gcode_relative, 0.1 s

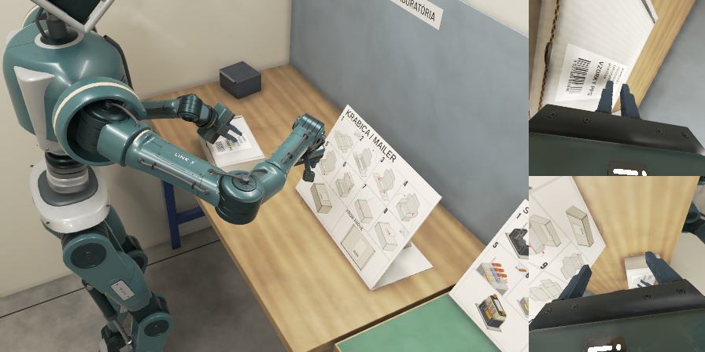R 511 -208 185, 9 41 -91, -99 8 -6, 96. L 475 99 102, 68 8 -73, 72 10 69, 14. Base. Camera -72 -1196 1136, 34 68 -65, 90 -44 1

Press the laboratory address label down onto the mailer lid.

T2 G91 G1 X11.3 Y-1.3 Z-0.2
